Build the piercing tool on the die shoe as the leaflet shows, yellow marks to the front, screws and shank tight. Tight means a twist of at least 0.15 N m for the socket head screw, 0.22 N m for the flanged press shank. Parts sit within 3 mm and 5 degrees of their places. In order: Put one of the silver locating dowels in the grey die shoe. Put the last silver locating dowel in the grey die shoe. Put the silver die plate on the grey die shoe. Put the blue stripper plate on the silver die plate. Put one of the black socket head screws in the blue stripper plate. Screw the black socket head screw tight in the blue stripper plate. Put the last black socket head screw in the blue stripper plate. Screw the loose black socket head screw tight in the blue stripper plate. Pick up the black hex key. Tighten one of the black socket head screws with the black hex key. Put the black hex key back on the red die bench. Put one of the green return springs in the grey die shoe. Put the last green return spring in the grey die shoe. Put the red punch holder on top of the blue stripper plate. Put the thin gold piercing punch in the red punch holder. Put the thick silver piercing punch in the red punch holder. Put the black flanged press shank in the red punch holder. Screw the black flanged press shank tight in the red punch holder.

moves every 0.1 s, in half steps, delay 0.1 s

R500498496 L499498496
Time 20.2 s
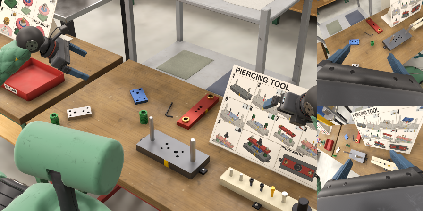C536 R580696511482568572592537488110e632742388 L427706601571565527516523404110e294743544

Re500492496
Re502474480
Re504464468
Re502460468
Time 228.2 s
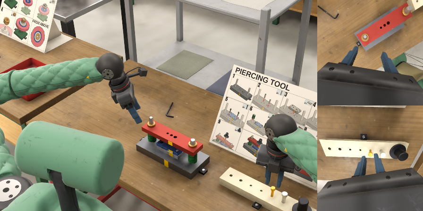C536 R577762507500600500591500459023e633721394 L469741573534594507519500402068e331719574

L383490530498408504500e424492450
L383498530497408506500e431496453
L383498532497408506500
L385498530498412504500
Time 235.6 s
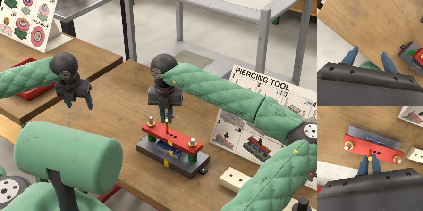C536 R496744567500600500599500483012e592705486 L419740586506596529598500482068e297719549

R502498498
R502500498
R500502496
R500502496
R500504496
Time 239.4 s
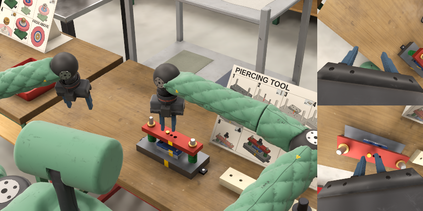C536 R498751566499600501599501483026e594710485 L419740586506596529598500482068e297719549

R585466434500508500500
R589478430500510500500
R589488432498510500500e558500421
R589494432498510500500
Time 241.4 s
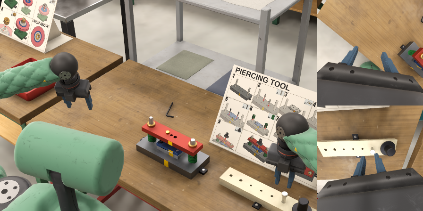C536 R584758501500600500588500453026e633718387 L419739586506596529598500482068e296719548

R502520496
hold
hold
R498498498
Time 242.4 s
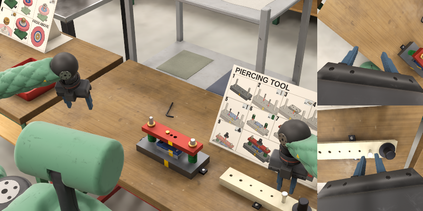C536 R585762500500600500588500452026e633721384 L419740586506596529598500482068e296719548

hold
R500508498
R500516498
R500520498
R500516498
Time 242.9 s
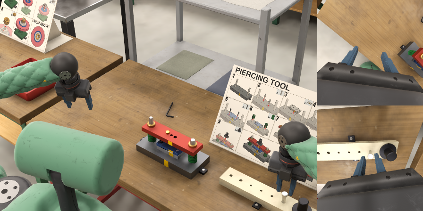C536 R585765500500600500588500452026e633721384 L419740586506596529598500482068e296719548

R499512496
R499508496
R500504498
hold
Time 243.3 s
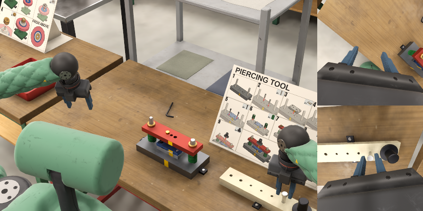C536 R585767500500600500588500452026e633722384 L419740586506596529598500482068e296719548

hold
hold
R500496498500500500482
hold
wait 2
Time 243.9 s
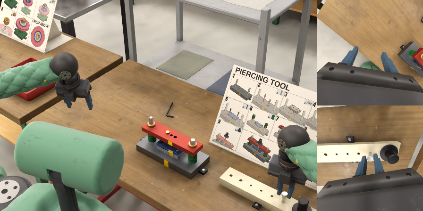C536 R585767500500600500588500453017e633723384 L419740586506596529598500482068e296719548

hold
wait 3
R498474498
R494448501
R474434517500496500500
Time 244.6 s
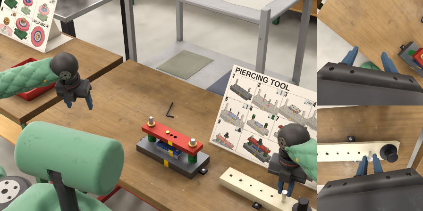C536 R585764500500600500588500452017e633722384 L419740586506596529598500482068e296719548

R447434536500492500500e501474573
R429440552500488500500e498472597
R422448557500488500500e493474606
R418456558500486500500e488476609
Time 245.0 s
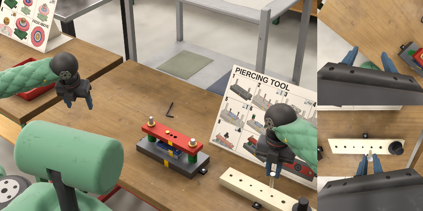C536 R574752509500600500591500458017e633717396 L419740586506596529598500482068e296718548

R418458558500486500500e485474609
R418460556500486500500
R416462556502486500500
R418466556502486500500
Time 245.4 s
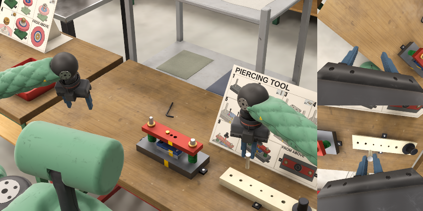C536 R557744522501600499595499467017e629711419 L419740586506596529598500482068e296719548

R418466560500486502500
R416468560500486502500
R414470562502486500500e455478605
R414474560502486500500e449476603
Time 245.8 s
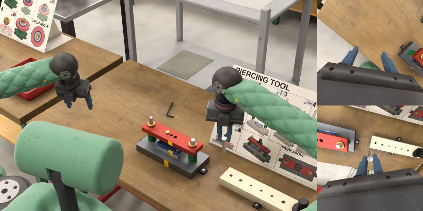C536 R539737535500600499597500477017e623707440 L419740586506596529598500482068e296719548

R414476560500486500500
R414482560500486500500
R414486562502486500500
R416494562502486500500
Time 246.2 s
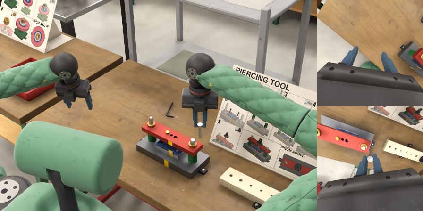C536 R521733548500600499599500487017e612702460 L419740586506596529598500482068e296719548

R420504557502486500500
R432522546502488500500
R449536534
R474540517502496502500
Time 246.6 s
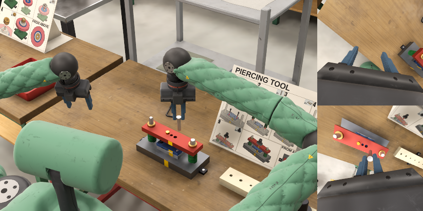C536 R505736560501600500600499496017e600701477 L419740586506596529598500482068e297719549

R491534505
R502520498500500500500
hold
hold
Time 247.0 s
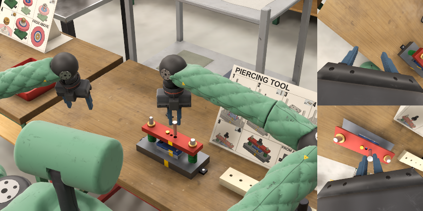C536 R503743562500600500600500497017e598705480 L419740586506596529598500482068e297719549

hold
hold
hold
R502496496
R503496494
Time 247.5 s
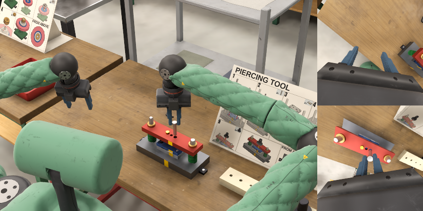C536 R503743562500600500600500497017e597705481 L419740586506596529598500482068e296719549

hold
hold
hold
R500500498
R498504498
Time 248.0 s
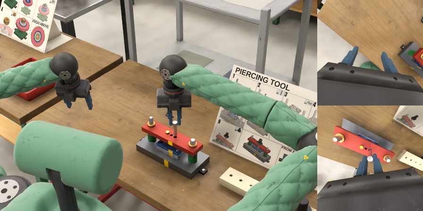C536 R503743562500600500600500497017e598705480 L419740586506596529598500482068e296719549

R499506496
R500502496
R502500496
R500498498
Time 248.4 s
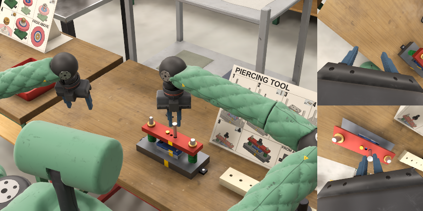C536 R503744562500600500600500497017e598706480 L419740586506596529598500482068e296719549

hold
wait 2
R500498496
R500500496
R500502496
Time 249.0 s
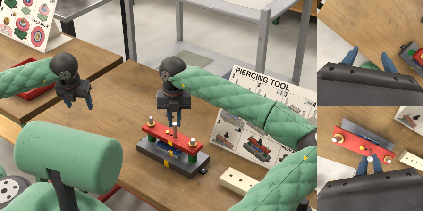C536 R503744562500600500600500497017e598706481 L419740586506596529598500482068e296719549

R500502498
R500504498
R500504496
R502502496
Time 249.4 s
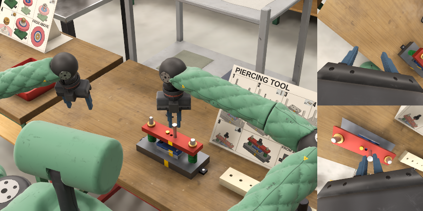C536 R503746562500600500600500497017e598707481 L419740586506596529598500482068e296719549

hold
hold
hold
R500514496502500500500
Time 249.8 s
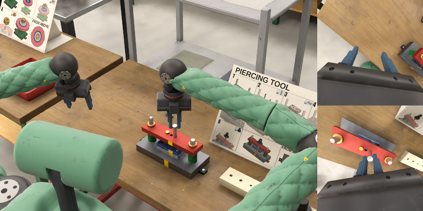C536 R503746562500600500600500497017e598707480 L419740586506596529598500482068e296719549

R500530496502500502500
R502538496504500502500
R502532496
R500520496
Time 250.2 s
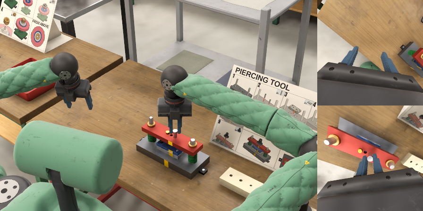C536 R503753562499600502600502497017e599711480 L419740586506596529598500482068e297719549

R500510498500500500500
R500506498
R500506498
hold
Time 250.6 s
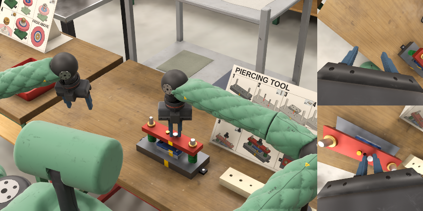C536 R503756562499600502600502497017e600713479 L419740586506596529598500482068e296719549

hold
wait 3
R498496498
hold
hold
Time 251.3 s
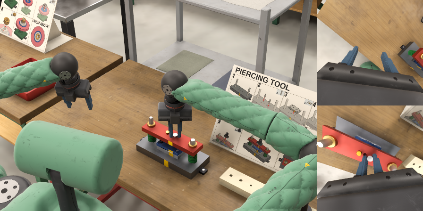C536 R503756562499600502600501497017e600714480 L419740586506596529598500482068e296719549

hold
R500500496
R500504498
R500504498
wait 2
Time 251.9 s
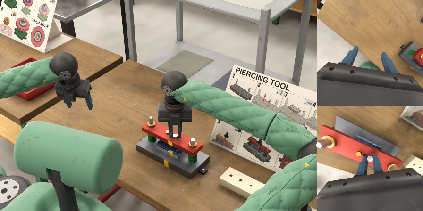C536 R503757562499600502600501497017e599714480 L419740586506596529598500482068e296719549

R500498496500500500515
R500498496500500500509
hold
hold
hold
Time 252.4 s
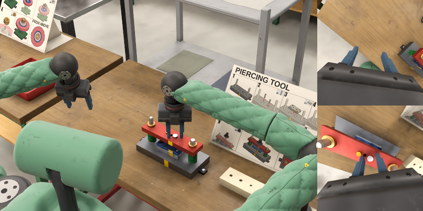C536 R503757562499600501600501497028e600714480 L419740586506596529598500482068e296719549

hold
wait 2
R502484496e496490503
R505460493500498500500
R525444479500494500500
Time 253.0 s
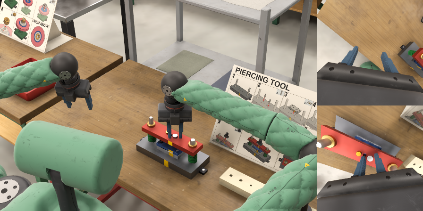C536 R503757562499600501600501497026e600713479 L419740586506596529598500482068e296719549

R556446457500486500500
R582460438500478500500
R591474429500474500500
R594482427498474500500
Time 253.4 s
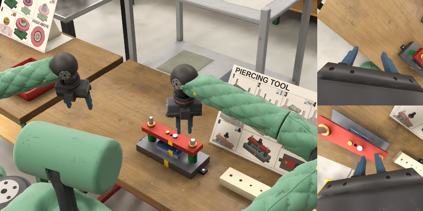C536 R513747554499600501600501507026e607709469 L419740586506596529598500482068e297719549

R592490427498474500500
R589494428498472500500
R594496427500472498500e549512401
R593500429500474498500
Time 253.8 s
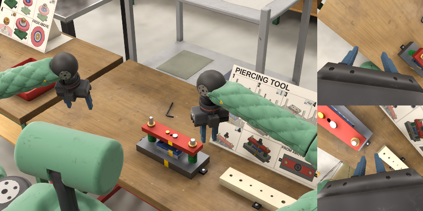C536 R532745539498600501596501526026e619711449 L419740586506596529598500482068e296719548

R593502429498474500500
R593504429498472500500
R591504429500472498500
R594506427500474498500e523514394
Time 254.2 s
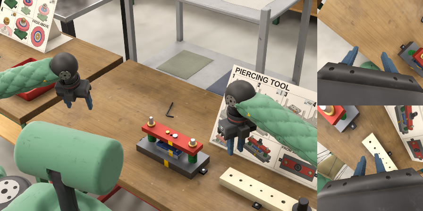C536 R552745525499600500589501545026e628714426 L419740586506596529598500482068e296719548

R592508427498474500500e519514394
R591510429498474500500e515516393
R591514429500472498500
R591516429500474498500
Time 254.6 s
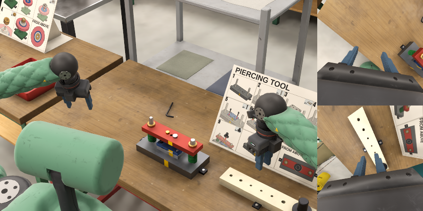C536 R571747510499600500579501561026e632717402 L419740586506596529598500482068e296718548

R591520429498474500500
R583524436498476500500
R573528445500480498500
R551534460500486498500
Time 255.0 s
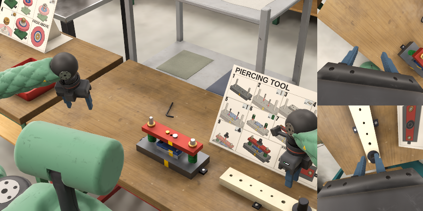C536 R590752496499600500566501575026e632721379 L419740586506596529598500482068e296718548

R527536477
R507530493
hold
hold
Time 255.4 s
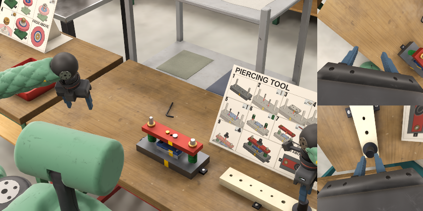C536 R597759490500600500561500579026e631724371 L419739586506596529598500482068e296718548

hold
hold
R500504496500500500518
R500510498
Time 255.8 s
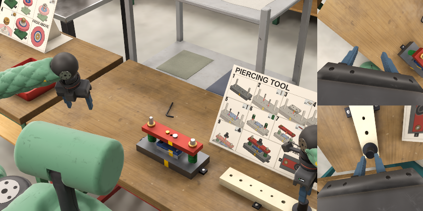C536 R597760490500600500561500579026e631724371 L419740586506596529598500482068e296718548

R500516498
R498522498e501502504
R498528498
R498528498
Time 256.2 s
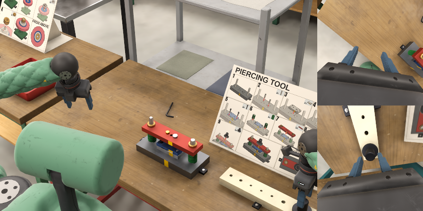C536 R597764490500600500561500579044e631724370 L419740586506596529598500482068e296718548

R500522498
R500516498
hold
hold
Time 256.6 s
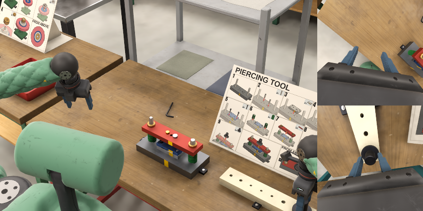C536 R597769490500600500561500579044e631726370 L419739586506596529598500482068e296719548

hold
R498498498500500500474
hold
hold
hold
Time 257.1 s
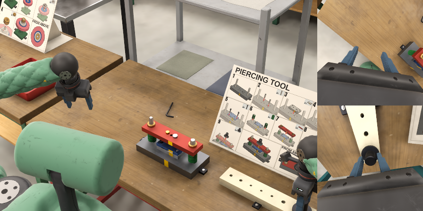C536 R597769490500600500561500579030e631726370 L419740586506596529598500482068e296719548

hold
R500496498502500500500
hold
hold
hold
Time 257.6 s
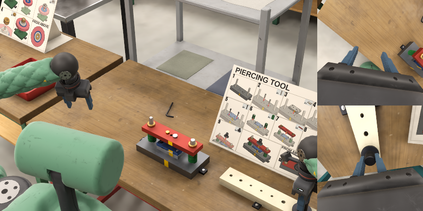C536 R597769490500600500561500579029e631726369 L419740586506596529598500482068e296719548

R498470500
R494444503500496500500
R467430522500478500500
R436428544500458500500e510480586 Le507500507
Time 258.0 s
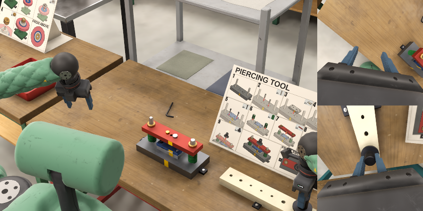C536 R597764491500600500560500580029e631725370 L420739586506596529598500482068e296719548

R414434564500438500500e510482612
R407446569500426500500e505486624
R400454574500420500500e500486633
R400456572500420500500e491484638
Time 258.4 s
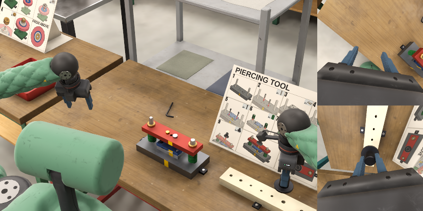C536 R581752503500600500523500597029e633721390 L419740586506596529598500482068e296718548

R403458571500420500500e486486633
R403460571500420500500e480486631
R400464572500420502500e469472633
R400464572500422500500e465452623
